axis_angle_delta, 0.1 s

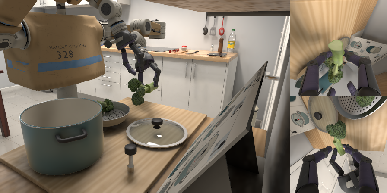R 440 -7 184, 44 8 -89, -87 29 -40, 33, tips 0 -25 146, 0 24 146. L 479 37 117, 60 -43 -68, 78 10 62, 21, tips 0 17 145, 0 -21 146. Base. Camera 870 -644 341, -50 80 -32, 85 53 2

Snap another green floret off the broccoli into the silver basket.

right position: 0.4 -0.2 -0.8; rotation: 0.40 -0.78 0.48 1.1; gripper: 3.3; thumb: 0.0 0.1 0.0; index: 0.0 0.0 0.0
left position: 0.0 0.0 0.0; rotation: -0.97 0.23 0.06 0.1; gripper: 0.7; thumb: 0.0 -2.9 -1.5; index: 0.0 4.4 -2.7
base: 0.0 0.0 0.0
